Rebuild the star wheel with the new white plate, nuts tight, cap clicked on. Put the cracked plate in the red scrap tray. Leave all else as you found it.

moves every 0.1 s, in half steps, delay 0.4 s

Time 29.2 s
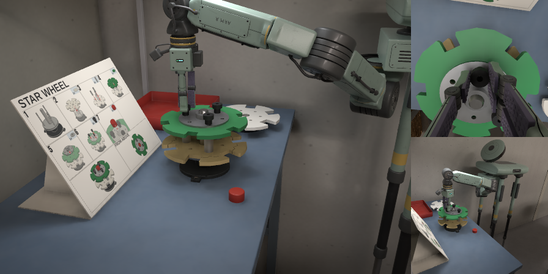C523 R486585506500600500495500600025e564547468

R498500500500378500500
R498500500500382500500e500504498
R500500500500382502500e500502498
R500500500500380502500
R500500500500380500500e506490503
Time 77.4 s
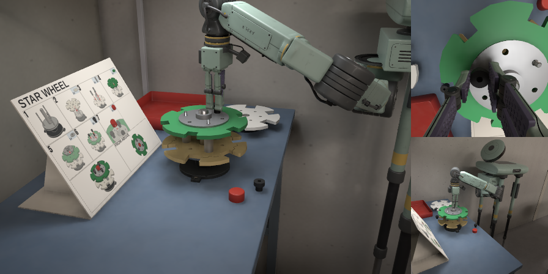C523 R507586511500600500454500411025e571559456

R500502498500382498500e510482504
R500502498500380500500e498502500
R500502498500380500500e498504498
R500502498500382500500e498504498
R500502498500382500500e500500500
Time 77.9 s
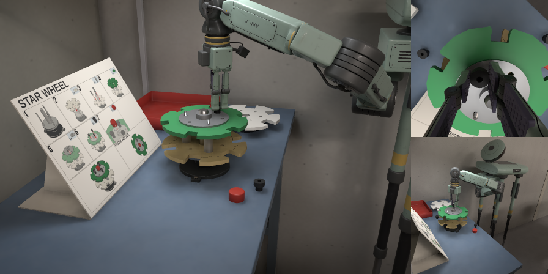C523 R507586511500600500552500415025e575550457

R500502498500382500500e502500500
R500502498500382500500e498508498
R500502498500384500504e502500498
R502502498500382500500e500502498
R502502498500382500500e500502498
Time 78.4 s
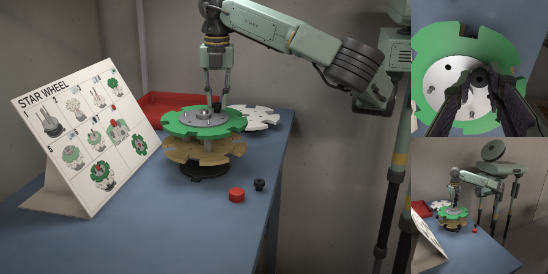C523 R507586511500600500599500510025e575551457

R502502498500382500500e500502498
R502502498500382500500e500504498
R500502498500382500500e502498500
R500502500500382500500e500502500
R500502500500380500500e502498500
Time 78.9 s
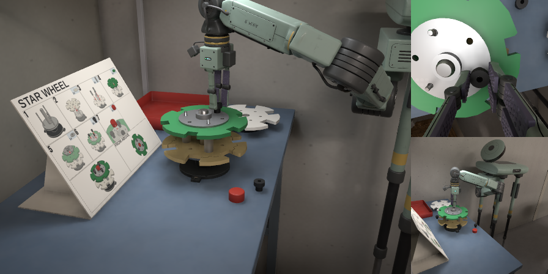C523 R507586511500600500535500594025e575551457

R500502500500384500500e502500498
R500502500500384500500e498506498
R500502500500380500500e500502498
R500502500500380500500e500504498
R500502500500382500500e502500498
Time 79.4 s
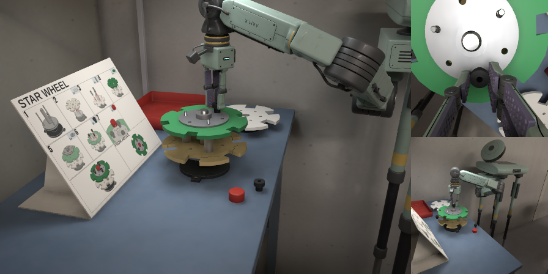C523 R507586511500600500432500573025e575550458

R500502500500382500500e504498499
R500502500500396500510e500504498
R500502500500480500508e489524494
R500502500500570500500
R500500500500612500500e490518496
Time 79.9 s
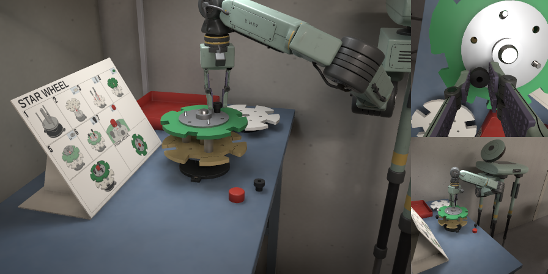C523 R507586511500600500402500482025e575551458

R500500500500618500500
R500500500500618500500e500500500
R500502500500620500500e502498500
R500500500500618500500e502498500
R500500500500618500500e502496500
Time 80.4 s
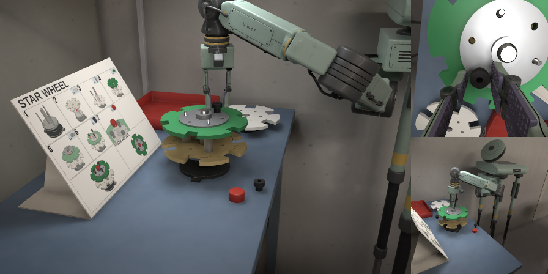C523 R507586511500600500402500520033e572556456

R500500500500618500500e500502498
R500500500500620500500e498506498
R500500500500618500500e496506499
R500500500500618500500e502496500
R500500500500618500500e500500500
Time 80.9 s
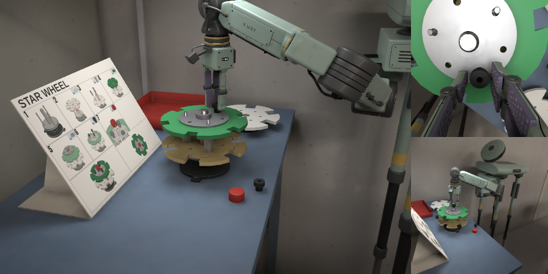C523 R507586511500600500477500597033e572556457

R500500500500620500500e502498500
R500500500500620500500e502496500
R500500500500620500500e500500500
R500500500500618500500e502496500
R500500500500618500500e500502500
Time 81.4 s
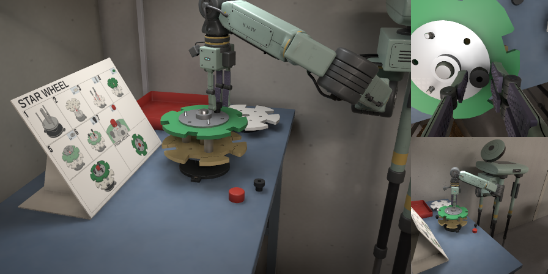C523 R507586511500600500577500564033e572556456

R500500500500620500500e502498500
R500500500500620500500e496506499
R500500498500618500500e498500500
R500500500500616500486e500500500
R500500500500616500500e500498502
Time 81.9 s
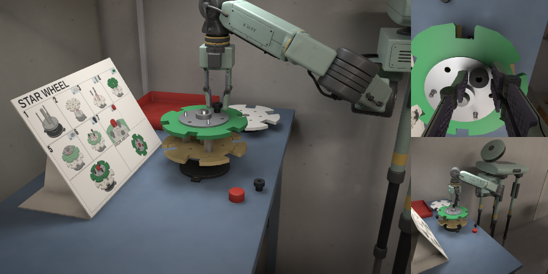C523 R507586511500600500590500457033e573556456

R500500500500604500500
R500500500500520500500
R500500498498430500500e515470504
R500500498498388500500
R500500498500380500494e517470505
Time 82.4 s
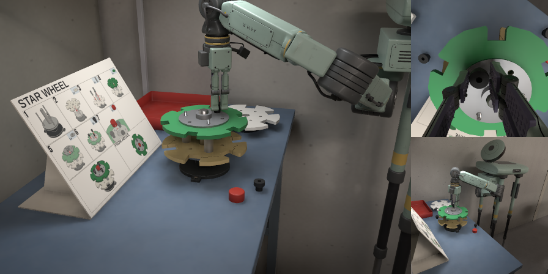C523 R507586511500600500506500400026e572557456

R500500498500380500500e508486503
R502500498500378500500e500502500
R502500498500376500500e498504500
R502500498500376500500e500500500
R502500498500376500500e498504498
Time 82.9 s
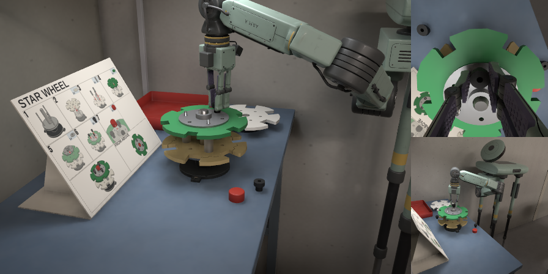C523 R507586511500600500581500442025e575550457

R502500498500380500500e500500498
R502500498500382500500e502498500
R502500500500378500500e498504500
R502500500500378500500e502498500
R502500500500380500500e500502498
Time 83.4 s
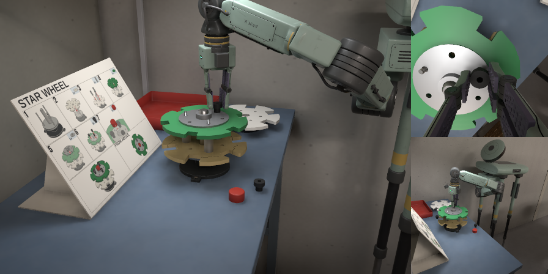C523 R507586511500600500587500548025e575551457

R502500500500380500500e502498500
R500500500500378500500e500500500
R500500500500380500500e498504500
R500500500500380500500e500500500
R500500500500378500500e502500498
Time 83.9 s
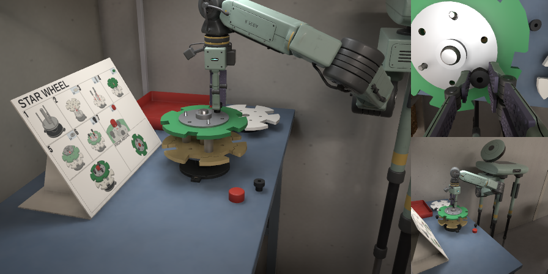C523 R507586511500600500494500600025e575551457

R500500500500380500500e502498500
R500500500500380500500e500500500
R500500500500382500500e502496500
R500500500500382500500e504494501
R500500500500388500500e502498500
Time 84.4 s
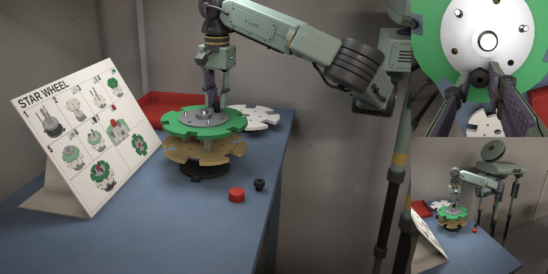C523 R507586511500600500407500537025e575551457

R500500498500430500500
hold
hold
hold
R500500498500550500510e486522496
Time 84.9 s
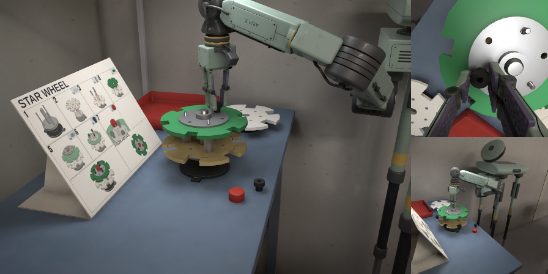C523 R507586511500600500417500445025e576550458

R500500498500600500508
R500500498500620500500e483530495
R500500502500620500500e490516498
R500500502500618502500e500500500
R500500500500618500500e498502500
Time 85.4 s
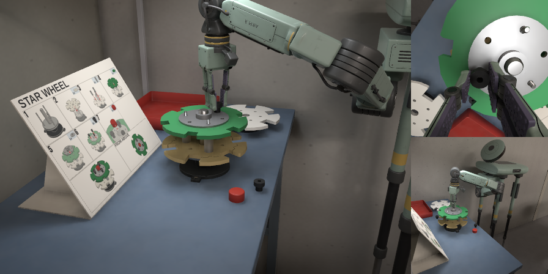C523 R507586511500600500403500475029e574554457

R500500498498620500500e500496502
R500500500500620500500
R500500500500618500500e500502500
R500500500500620500500e502496500
R500498500500620500500e502496500
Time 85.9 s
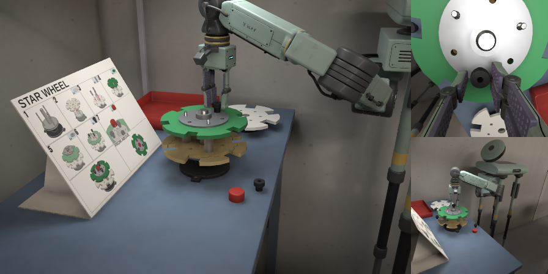C523 R507586511500600500437500577033e573555457

R500500500500620500500e502496500
R500502500500618500500e500502500
R500500500500620500500e502498500
R500500500500618500500e500500500
R500500500500618500500e500498500
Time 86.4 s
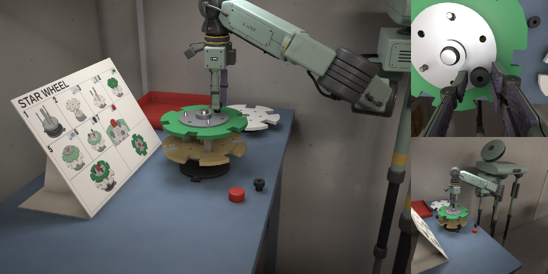C523 R507586511500600500542500591033e572555457

R500500500500618500500e502496500
R500500500500620500500e500500500
R500500500500620500500e498504500
R500500500500622500500e496506499
R500500500500620500500e500498500
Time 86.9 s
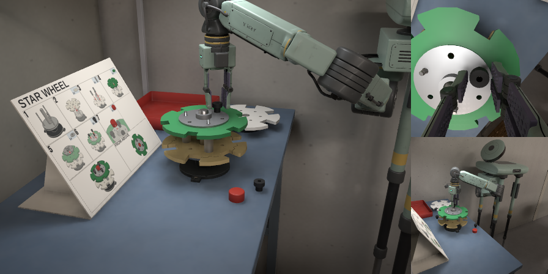C523 R507586511500600500599500513033e572556457

R500500500500618500486e500500500
R500500500500620500500e502496500
R500500500500604500500
R500500500500520500500e504492503
R502500498500432500500
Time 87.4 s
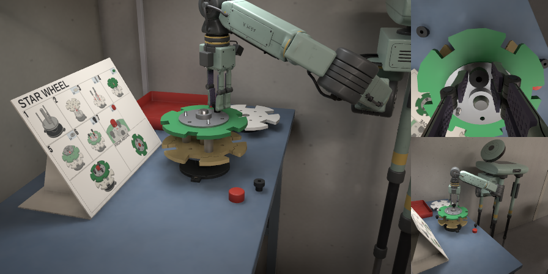C523 R507586511500600500545500411033e572556456

R502500498498388500500e517468505
R502500498498380500500e511476506
R502500498500380500500e506490503
R502500498500380498500e500498500
R502500500500376500500e496504499
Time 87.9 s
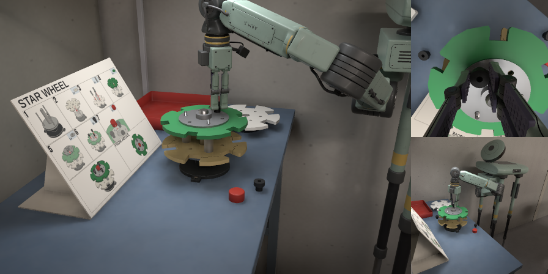C523 R507586511500600500539501408025e574554457

R502500500500378500500e500500500
R502500500500382500500e500500500
R502500500500376500500e498504500
R500500500502378500500e502498500
R500500500502380500500e498502500
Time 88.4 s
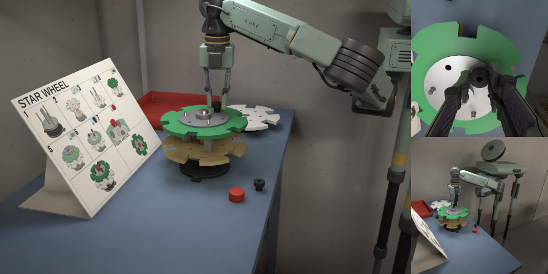C523 R507586511500600500600500494025e575551457

R500500500500382500500e502498500
R500500500500382500500e500500500
R500500500500380500500e498504498
R500500500500382500500e502500498
R500500500500380500500e500504498
